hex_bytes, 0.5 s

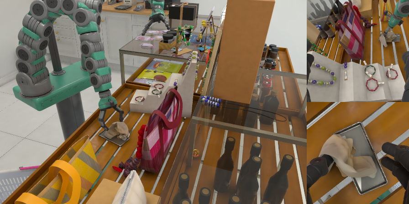R -198 759 1003, 25 90 -36, -82 0 -57, 69, tips 0 -44 145, 12 42 147, -12 42 147. L 13 383 1385, -8 45 -89, -90 35 25, 126, tips 0 75 145, 12 -74 147, -12 -74 147. Camera 850, 0 53 85, 100 0 0

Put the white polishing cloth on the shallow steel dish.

9208035B980080080000080069C80180092E807800940806800800800800800800000800800800800800800800800800
